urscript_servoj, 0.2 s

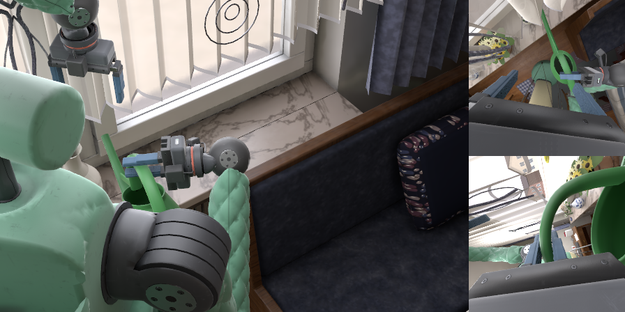R joints 3 4 -5 137 98 -96 53, 449 -12 763, -25 97 -6, -6 -8 -99, 19. L joints 168 11 -143 135 151 -44 56, 484 59 930, 4 3 -100, 0 -100 -3, 110. Torso joints 874. Camera -540 -451 1851, 69 15 -71, 20 -98 -2
servoj([0.0544, 0.0758, -0.0829, 2.3915, 1.7174, -1.6674, 0.9297]) # right
rq_move(211) # right
servoj([2.9325, 0.1878, -2.5039, 2.3534, 2.6413, -0.7648, 0.9714]) # left
rq_move(0) # left
set_torso([0.874])

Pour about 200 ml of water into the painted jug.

servoj([0.0900, 0.0801, -0.1715, 2.3721, 1.7193, -1.6691, 0.9651]) # right
rq_move(255) # right
servoj([2.9331, 0.1876, -2.5029, 2.3535, 2.6420, -0.7653, 0.9718]) # left
